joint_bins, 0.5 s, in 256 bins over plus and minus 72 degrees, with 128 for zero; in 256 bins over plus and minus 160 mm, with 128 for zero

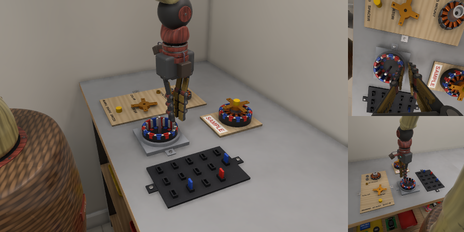R joints -27 10 37 104 1 29 88, 447 217 60, 0 0 -100, 88 48 0, 14. Torso joints 261. Camera 335 -479 471, 13 85 -51, 99 -16 -1

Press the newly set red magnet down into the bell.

128 129 128 127 128 128 128 27 128
